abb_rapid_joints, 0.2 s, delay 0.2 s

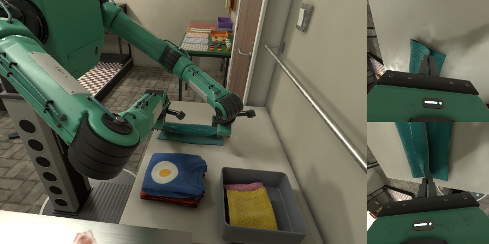R joints 66 32 -104 117 59 -47 92, 399 18 43, -1 50 -87, 0 -87 -50, 4. L joints 61 -5 -76 52 40 -109 54, 648 8 45, 0 50 -87, 1 -87 -50, 4. Torso joints 684. Base. Camera 561 -734 571, -8 83 -55, 99 11 3
T_ROB_R: MoveAbsJ [66.4,31.7,-104.2,117.0,58.8,-46.9,91.5], vmax, fine, tool0;
T_ROB_R: g_MoveTo 4.4;
T_ROB_L: MoveAbsJ [61.0,-5.2,-75.9,51.6,39.6,-108.6,53.5], vmax, fine, tool0;
T_ROB_L: g_MoveTo 4.3;
Set_torso [684.0];
Set_base [0.0,0.0,0.0];

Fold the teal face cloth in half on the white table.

T_ROB_R: MoveAbsJ [66.0,32.2,-104.2,117.1,57.9,-46.2,91.4], vmax, fine, tool0;
T_ROB_R: g_MoveTo 0.0;
T_ROB_L: MoveAbsJ [61.0,-5.7,-76.1,51.0,39.5,-108.7,53.6], vmax, fine, tool0;
T_ROB_L: g_MoveTo 0.0;
Set_base [0.2,0.0,0.0];
